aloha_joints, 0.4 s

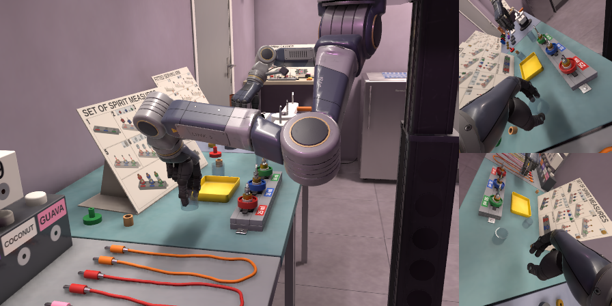R joints 88 69 -95 107 95 -64 -47, 393 -269 132, 0 0 -100, 49 87 0, 20, tips 15 29 124, 24 64 126, 7 65 125, -10 40 66, -22 39 59. L joints 72 55 -81 86 91 -87 -78, 418 271 86, 0 0 -100, -2 100 0, 34, tips 15 -22 124, 23 -71 125, 6 -70 125, -10 -42 56, -22 -42 51. Torso joints 658. Base. Camera 98 1115 447, 24 -93 -28, -97 -24 -4
[1.258, 0.968, -1.412, 1.502, 1.585, -1.527, -1.369, 0.35, 0.015, -0.022, 0.124, 0.023, -0.071, 0.125, 0.006, -0.070, 0.125, -0.010, -0.042, 0.056, -0.022, -0.042, 0.051, 1.535, 1.208, -1.650, 1.865, 1.653, -1.124, -0.817, 0.21, 0.015, 0.029, 0.124, 0.024, 0.064, 0.126, 0.007, 0.065, 0.125, -0.010, 0.040, 0.066, -0.022, 0.039, 0.059, 0.658, 0.000, 0.000, 0.000]

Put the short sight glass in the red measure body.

[1.381, 0.951, -1.478, 1.837, 1.604, -1.612, -1.236, 0.19, 0.015, -0.036, 0.121, 0.023, -0.064, 0.124, 0.006, -0.062, 0.123, -0.011, -0.043, 0.055, -0.022, -0.042, 0.051, 1.535, 1.207, -1.652, 1.863, 1.651, -1.123, -0.818, 0.21, 0.015, 0.029, 0.124, 0.023, 0.065, 0.126, 0.007, 0.065, 0.125, -0.010, 0.040, 0.066, -0.021, 0.039, 0.059, 0.659, 0.000, 0.000, 0.000]
